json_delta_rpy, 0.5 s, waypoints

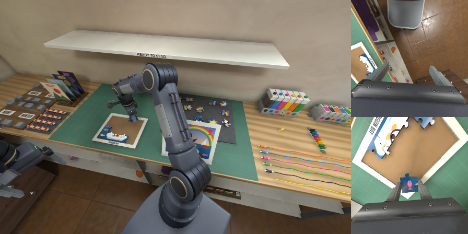R 549 -328 63, 0 0 -100, 94 -33 0, 44. L 437 88 240, 0 0 -100, 0 100 0, 110. Base. Head -53 49. Camera 20 -63 674, 39 -53 -75, -80 -60 0

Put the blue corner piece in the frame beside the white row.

{"right": {"position": {"x": -70.8, "y": 96.0, "z": -14.1}, "rotation": {"roll": 0.2, "pitch": 0.4, "yaw": -39.4}, "grip": 0.32}, "left": {"position": {"x": -0.1, "y": 0.5, "z": -0.1}, "rotation": {"roll": -0.1, "pitch": -0.1, "yaw": 0.0}}}
